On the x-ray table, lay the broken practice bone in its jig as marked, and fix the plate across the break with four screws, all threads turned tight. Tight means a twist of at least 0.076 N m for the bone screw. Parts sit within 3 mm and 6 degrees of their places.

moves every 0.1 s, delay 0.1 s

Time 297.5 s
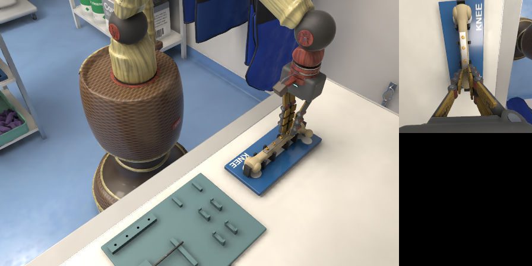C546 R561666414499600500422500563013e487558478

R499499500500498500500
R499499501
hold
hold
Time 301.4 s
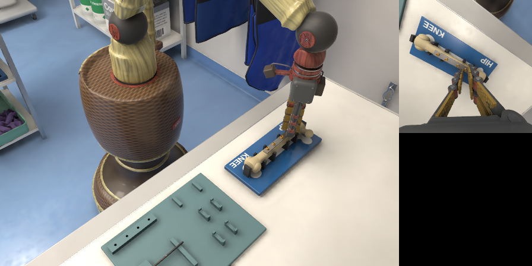C546 R562666412499600500524500597013e487558477

R492493493500510500500
R490497491500513500500
R491500492499511500500
R493501495499508500500
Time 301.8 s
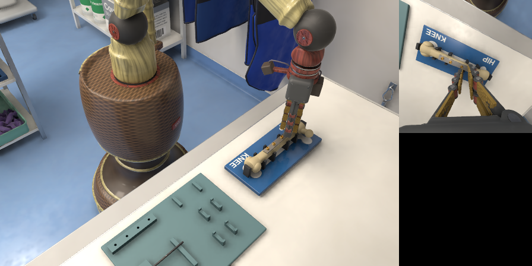C546 R558664408499600500538500592013e486558476

R496500498
hold
R500498501500500500500
hold
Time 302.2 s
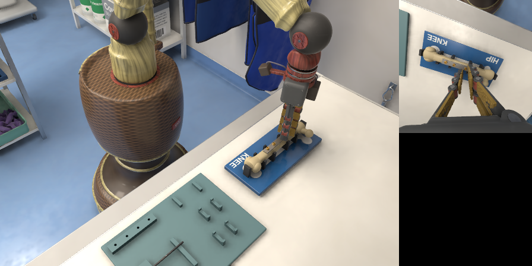C546 R557664407499600500543501590013e486558476

hold
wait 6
R499500501
R499501501
R498502501
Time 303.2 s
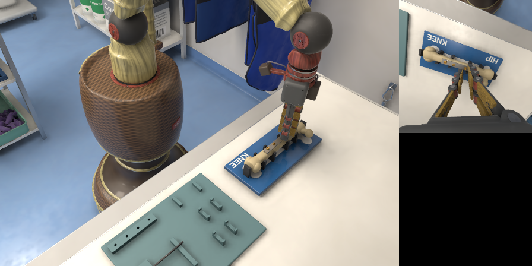C546 R557665408499600500543501590013e486558476

R498502500
R499501500
R500501500
R500500501
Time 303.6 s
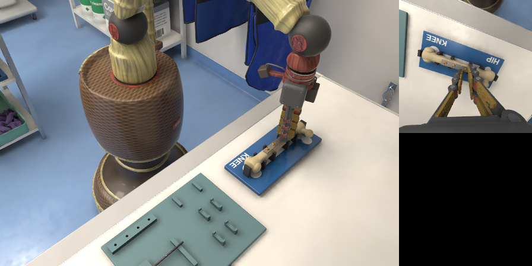C546 R557666407499600500543501590013e486558475

hold
hold
hold
hold
R499499501501500500487
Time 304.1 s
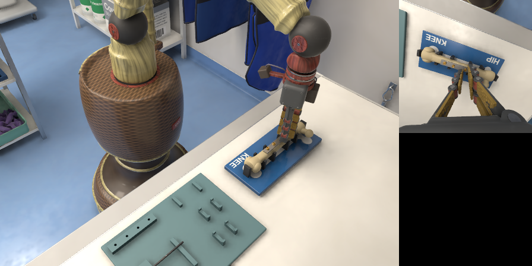C546 R557666408499600500543501590013e486558476

hold
hold
hold
hold
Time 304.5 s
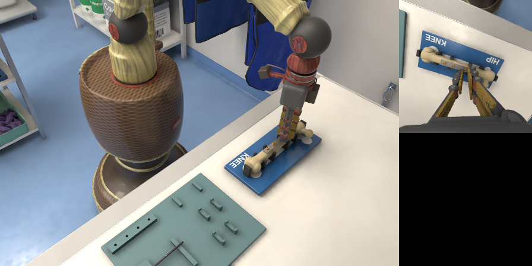C546 R557666408499600501543500590007e486559475

hold
hold
hold
R499498501499502500500
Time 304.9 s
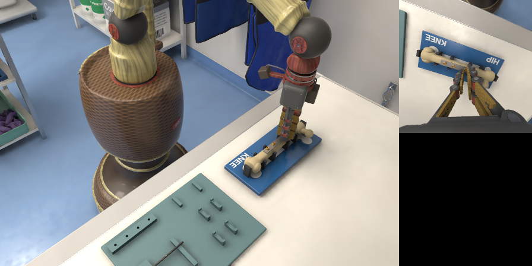C546 R557667408499600501543500590006e486559475

R499499500499509500500
R499499500500518500500
R499499500500522500500
R498499500500523500500
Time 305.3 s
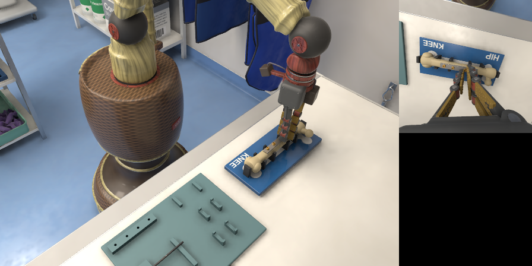C546 R557667407499600500561501579006e486559475

R498499500500523500500
R498499500500523500500
R498499500500522500500
R498499500500521500500
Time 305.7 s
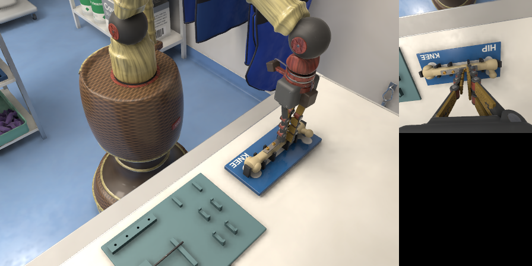C546 R557667407499600501584501555006e486559475

R498499500500513500500
R499499500500505500500
hold
hold
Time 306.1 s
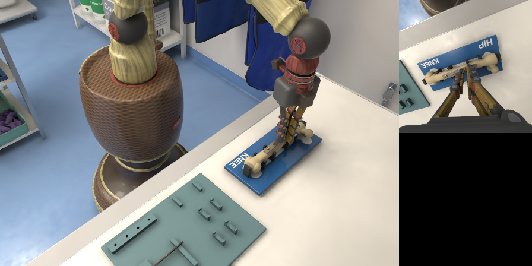C546 R556667407499600501590501544006e486559475

R499499501499500500510
R499499501499500500507
hold
hold
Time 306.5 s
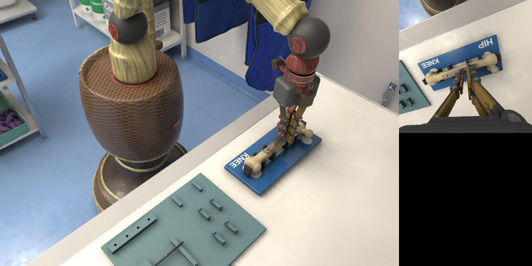C546 R556667407499600500590501544007e486559475

hold
hold
hold
hold
R501498501500484500500
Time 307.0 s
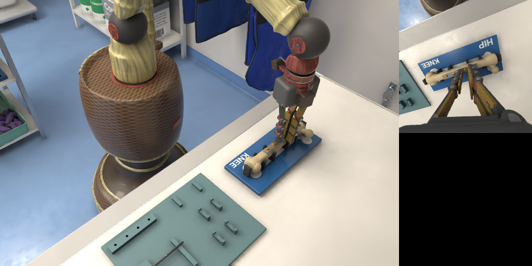C546 R556667407499600500590501544013e486559475

R501498501500471500487
R501498501500478500500
hold
hold
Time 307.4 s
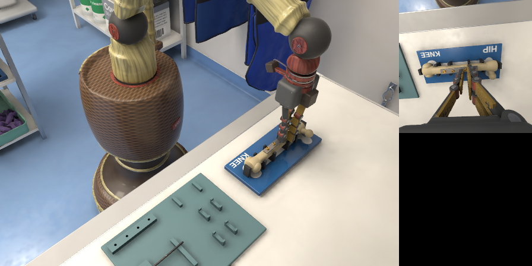C546 R557667407499600500574501567008e486559475

hold
hold
R499498501500501500500
R499498500500507499500
